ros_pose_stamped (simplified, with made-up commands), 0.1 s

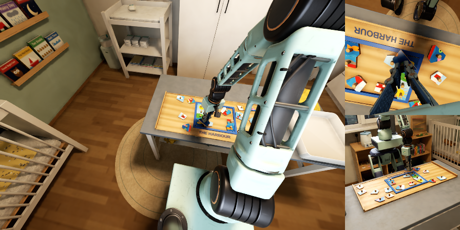R 428 28 77, 0 1 -100, -50 87 0, 10. Base. Camera -11 149 727, 54 11 -83, 20 -98 0
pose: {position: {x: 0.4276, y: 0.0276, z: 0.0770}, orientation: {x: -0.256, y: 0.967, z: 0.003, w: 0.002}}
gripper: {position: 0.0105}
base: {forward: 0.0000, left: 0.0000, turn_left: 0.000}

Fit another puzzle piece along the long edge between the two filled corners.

pose: {position: {x: 0.4303, y: -0.0310, z: 0.0770}, orientation: {x: -0.420, y: 0.907, z: 0.003, w: 0.001}}
gripper: {position: 0.0000}
